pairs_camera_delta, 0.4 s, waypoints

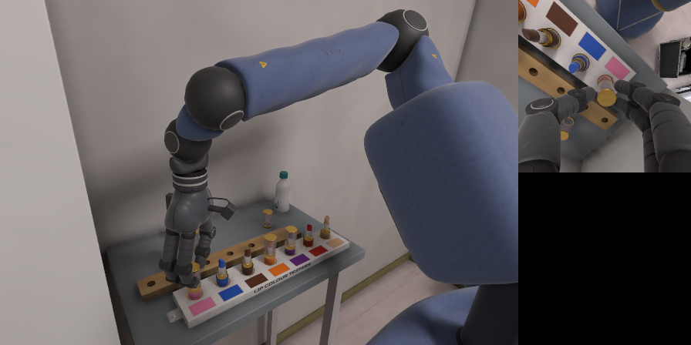R -130 190 563, -5 94 35, -31 32 -89, 27, tips 0 -26 176, 15 24 178, -15 24 178. Base. Camera 469, 2 -93 -37

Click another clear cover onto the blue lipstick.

position x=+0 y=-2 z=-1 grip=+12 thumb thumb_x=+0 thumb_y=-5 thumb_z=+1 index index_x=+0 index_y=+6 index_z=+0 middle middle_x=+0 middle_y=+7 middle_z=+0 | base forward=-1 left=+0 turn_left=+0.0
